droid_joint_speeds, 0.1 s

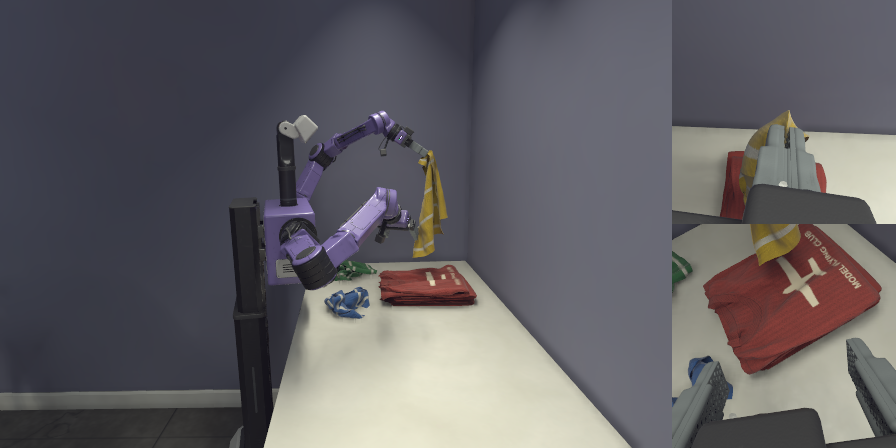R joints 131 92 76 136 -44 -71 11, 411 -197 1108, 43 63 -65, 82 -57 0, 90. L joints 150 27 70 80 -51 -75 58, 582 67 1357, 78 -25 -57, -30 -95 0, 2. Torso joints 701. Base. Camera -1 -1587 1456, 14 97 -21, 99 -15 -3

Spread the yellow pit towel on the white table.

[0.00, 0.00, 0.00, 0.00, 0.00, 0.00, 0.00, 0.04, 0.00, 0.00, 0.00, 0.00, 0.00, 0.00, 0.00, 1.00, 0.000, 0.000, 0.000, 0.00]
